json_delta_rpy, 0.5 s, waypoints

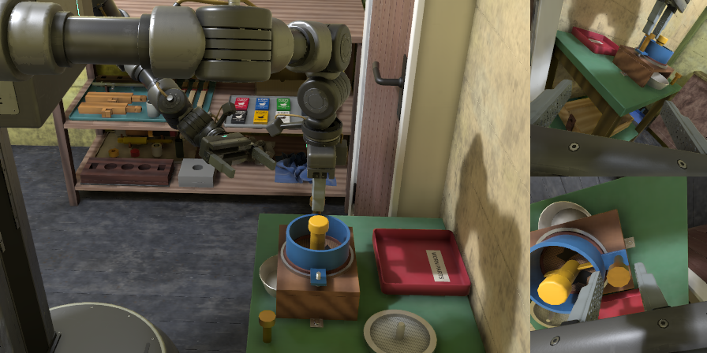R 581 -85 140, -1 0 -100, 1 100 0, 40. L 444 145 61, 67 -74 -9, -71 -67 22, 110. Camera 525 -1077 793, -3 85 -52, 100 4 0

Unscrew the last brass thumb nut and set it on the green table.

{"right": {"position": {"x": 0.0, "y": -0.1, "z": -5.6}, "rotation": {"roll": 0.0, "pitch": -0.1, "yaw": 0.0}, "grip": 0.00}, "left": {"position": {"x": -0.1, "y": 0.0, "z": 0.0}}}
